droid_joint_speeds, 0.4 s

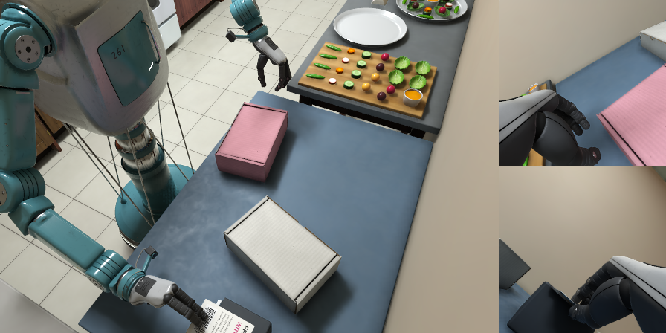R joints 7 42 -5 70 37 23 6, 565 -514 80, 84 -10 -53, 53 -7 85, 2, tips 15 37 125, 21 53 126, 4 54 125. L joints 66 53 -75 119 40 -62 72, 486 156 131, -2 -24 -97, -100 6 0, 31, tips 15 -24 124, 21 -70 125, 4 -71 125. Torso joints 326. Base. Camera 763 -639 790, -26 57 -78, 93 36 -5

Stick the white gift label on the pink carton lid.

[0.00, 0.00, 0.00, 0.00, 0.00, 0.00, 0.00, 1.00, 0.000, 0.017, -0.006, -0.001, -0.008, -0.004, 0.000, -0.003, -0.003, 0.00, 0.00, 0.00, 0.00, 0.00, 0.00, 0.00, 0.67, 0.000, 0.000, 0.000, 0.000, 0.000, 0.000, 0.000, 0.000, 0.000, 0.000, 0.000, 0.000, 0.000]
